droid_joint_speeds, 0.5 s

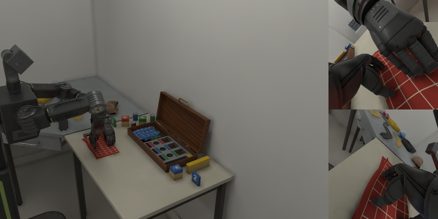R joints 104 14 -146 103 6 3 85, 433 -5 16, 0 0 -100, 10 99 0, 61, tips 12 3 104, 18 76 105, 3 76 105, -11 77 102, -23 78 91. L joints 77 19 -103 70 117 -46 -60, 523 -15 15, 0 0 -100, 10 100 0, 62, tips 13 -2 105, 18 -77 106, 4 -77 106, -11 -77 103, -23 -77 91. Torso joints 714. Base. Camera -117 -1636 1048, 50 76 -42, 84 -54 2

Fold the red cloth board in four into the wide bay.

[-0.02, 0.00, 0.00, -0.02, 0.00, 0.00, -0.01, 0.22, 0.002, -0.002, 0.001, -0.002, 0.000, 0.000, 0.000, 0.002, 0.002, 0.000, 0.000, 0.000, 0.000, 0.000, 0.000, -0.02, -0.01, 0.01, -0.03, 0.00, 0.00, -0.02, 0.22, 0.000, 0.000, 0.000, 0.000, 0.000, 0.000, 0.000, 0.000, 0.000, 0.000, 0.000, 0.000, 0.000, 0.000, 0.000, -0.001, 0.000, 0.000, 0.000]
